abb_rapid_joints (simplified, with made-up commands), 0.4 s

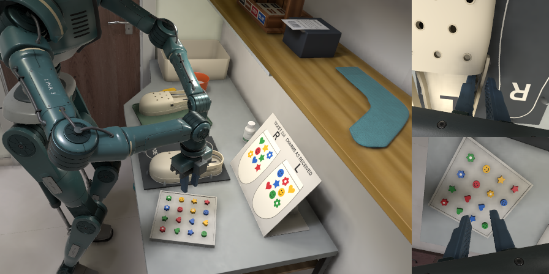R joints 53 50 -70 92 -114 81 -95, 465 -278 148, 1 0 -100, 71 71 1, 28. L joints 63 0 -102 54 74 -66 70, 473 -21 56, 0 0 -100, -16 99 0, 15. Torso joints 457. Base. Camera 453 -982 868, 5 79 -61, 99 2 10
T_ROB_R: MoveAbsJ [52.9,49.7,-70.5,91.7,-113.6,80.7,-95.1], v10, fine, tool0;
T_ROB_R: g_MoveTo 28.0;
T_ROB_L: MoveAbsJ [63.4,-0.4,-102.2,54.4,73.5,-65.7,70.3], v10, fine, tool0;
T_ROB_L: g_MoveTo 15.2;
Set_torso [456.9];
Set_base [0.0,0.0,0.0];

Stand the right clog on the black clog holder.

T_ROB_R: MoveAbsJ [53.0,49.8,-70.4,91.9,-113.6,80.9,-95.1], v10, fine, tool0;
T_ROB_L: MoveAbsJ [68.0,3.0,-101.9,63.0,75.2,-69.1,74.5], v100, fine, tool0;
Set_torso [455.7];
Set_base [-0.1,0.0,0.0];
